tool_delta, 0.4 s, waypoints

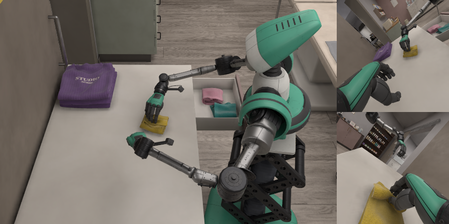R -56 1296 1382, -16 84 -52, -24 -54 -81, 4, tips 12 36 124, 21 55 126, 2 55 127, -13 49 122, -27 49 110. L -103 1163 1058, -6 98 20, 27 21 -94, 46, tips 15 -16 124, 21 -77 125, 4 -77 125, -13 -78 122, -27 -80 109. Base. Camera 2139, 1 67 74, 100 -1 0

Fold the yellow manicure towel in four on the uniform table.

R499508495511500500537t504481500i500520499m502520497r500522500l499526500 L500500500500500500499t500500500i500499500m500499500r500500500l500500500 B500500500
